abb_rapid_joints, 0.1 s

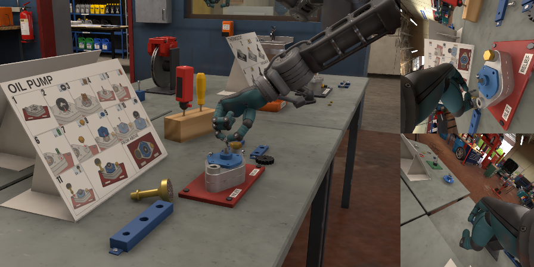R joints -1 72 28 126 72 -89 25, 441 -417 388, 1 0 -100, 100 2 1, 13, tips 17 27 107, 17 67 108, 6 43 74, -10 41 66. L joints 75 106 -115 121 1 -19 27, 400 526 115, 39 53 -76, -77 63 4, 0, tips 18 -35 107, 19 -56 109, 6 -43 68, -10 -41 61. Torso joints 429. Base. Camera 397 1468 417, 6 -96 -29, -100 -6 1
T_ROB_R: MoveAbsJ [-0.8,71.7,28.1,126.0,72.1,-89.2,25.1], vmax, fine, tool0;
T_ROB_R: g_MoveTo 12.5;
T_ROB_R: Set_thumb [17.2,27.4,106.6];
T_ROB_R: Set_index [17.3,66.5,107.7];
T_ROB_R: Set_middle [6.4,43.3,74.3];
T_ROB_R: Set_ring [-9.9,40.5,65.9];
T_ROB_L: MoveAbsJ [75.3,106.2,-114.6,121.2,1.2,-18.7,26.8], vmax, fine, tool0;
T_ROB_L: g_MoveTo 0.0;
T_ROB_L: Set_thumb [18.2,-35.2,106.7];
T_ROB_L: Set_index [18.5,-55.6,108.5];
T_ROB_L: Set_middle [6.3,-43.4,68.4];
T_ROB_L: Set_ring [-10.1,-41.5,60.7];
Set_torso [429.0];
Set_base [0.0,0.0,0.0];

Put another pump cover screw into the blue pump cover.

T_ROB_R: MoveAbsJ [-0.6,71.7,27.9,125.9,72.0,-89.2,25.1], vmax, fine, tool0;
T_ROB_L: MoveAbsJ [85.9,106.6,-127.3,121.4,-16.2,-26.8,41.1], vmax, fine, tool0;
T_ROB_L: Set_thumb [18.0,-37.4,105.6];
T_ROB_L: Set_index [19.5,-53.4,107.1];
T_ROB_L: Set_middle [6.2,-43.5,69.1];
T_ROB_L: Set_ring [-10.1,-41.5,61.3];
